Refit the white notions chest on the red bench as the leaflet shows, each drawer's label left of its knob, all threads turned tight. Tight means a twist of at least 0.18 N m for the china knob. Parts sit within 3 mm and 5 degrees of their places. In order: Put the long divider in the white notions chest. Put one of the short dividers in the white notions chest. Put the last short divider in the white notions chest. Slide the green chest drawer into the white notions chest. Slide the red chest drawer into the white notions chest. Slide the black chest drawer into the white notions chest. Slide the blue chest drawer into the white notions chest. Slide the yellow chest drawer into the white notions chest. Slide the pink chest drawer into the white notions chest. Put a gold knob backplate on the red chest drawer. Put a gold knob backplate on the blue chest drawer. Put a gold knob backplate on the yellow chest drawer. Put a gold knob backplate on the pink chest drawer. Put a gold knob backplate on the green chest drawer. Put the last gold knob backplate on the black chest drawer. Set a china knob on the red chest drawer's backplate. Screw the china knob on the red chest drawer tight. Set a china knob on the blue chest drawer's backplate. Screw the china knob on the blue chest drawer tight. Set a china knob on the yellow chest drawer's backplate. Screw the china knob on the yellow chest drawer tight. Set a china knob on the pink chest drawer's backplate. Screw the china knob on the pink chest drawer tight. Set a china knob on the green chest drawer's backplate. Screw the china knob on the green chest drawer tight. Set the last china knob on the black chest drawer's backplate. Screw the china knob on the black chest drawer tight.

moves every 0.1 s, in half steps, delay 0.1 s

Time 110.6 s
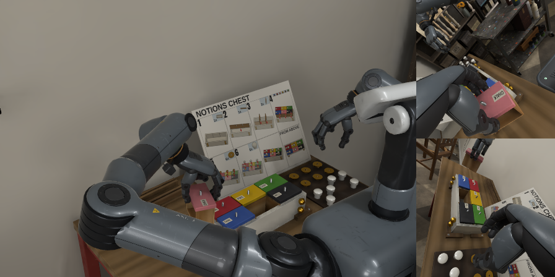C530 R591683554500600500400500495043t517517624i526577625m506577624r487540567e672660495 L494686495497600504403498476052t517488624i527419625m506419624r487459559e455627405

L579500544502562502500
L579498544502562504500
L577500544502562504500
L577500546504562504500e571510600
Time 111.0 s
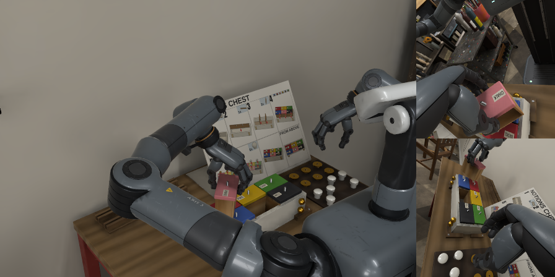C530 R591683554500600500400500495043t517517624i526577625m506577624r487540567e672660495 L512686505497600506403496524052t517488624i527419625m506419624r487459559e463630428

L579500546502562504500e585506595
L577500544502560504500e593510589
L571506540502556504500e594512573
L549524526502540502500e569514548
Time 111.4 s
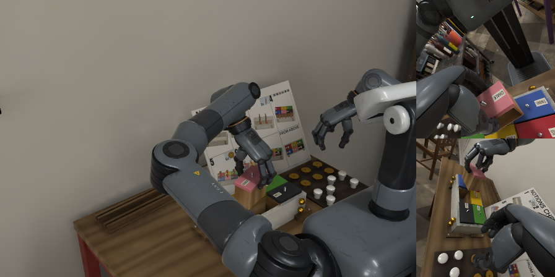C530 R591683554500600500400500495043t517517624i526577625m506577624r487540567e672660495 L529686515498600509425493566052t517488624i527419625m506419624r487459559e481633449

L526536513502520502500
L506526504502506500500
R496498498
L498500498
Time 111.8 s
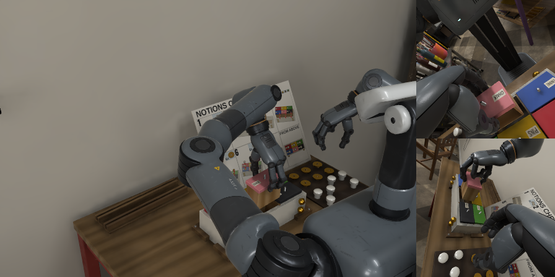C530 R591683554500600500400500495043t517517624i526577625m506577624r487540567e672660495 L536692519499600510439492579052t517488624i527419625m506419624r487459559e491636456

L500498498500500500500
R502500500 L502500500
L502506500
L500514498498500502500
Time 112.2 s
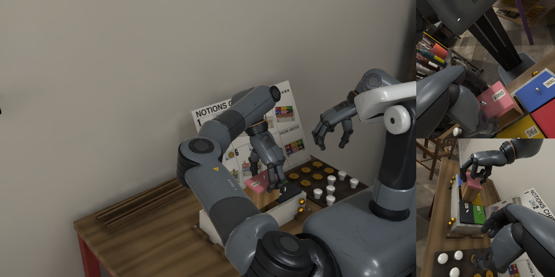C530 R591683554500600500400500495043t517517624i526577625m506577624r487540567e672660495 L536692519499600510439492579052t517488624i527419625m506419624r487459559e491636455

L500516498
L500514500500502502500
L500512500
L498508498
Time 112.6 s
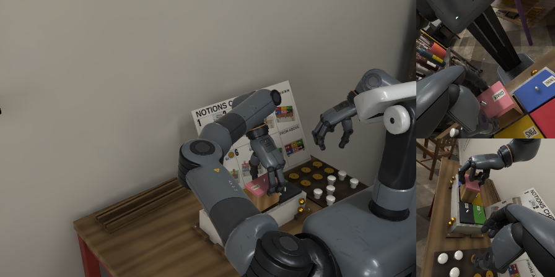C530 R591683554500600500400500495043t517517624i526577625m506577624r487540567e672660495 L536695519498600509440492580052t517488624i527419625m506419624r487459559e492638456

L498506496
L498504494
L500502494498498500500
L500500496496500500500
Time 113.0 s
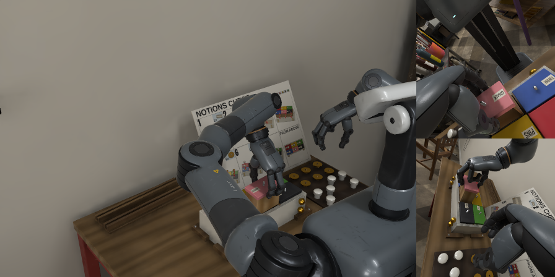C530 R591683554500600500400500495043t517517624i526577625m506577624r487540567e672660495 L536697518498600509440491580052t517488624i527419625m506419624r487459559e491639456

L500502502494500500500
L500506506490500498500
L498506510488500498500
L500506510490500500500
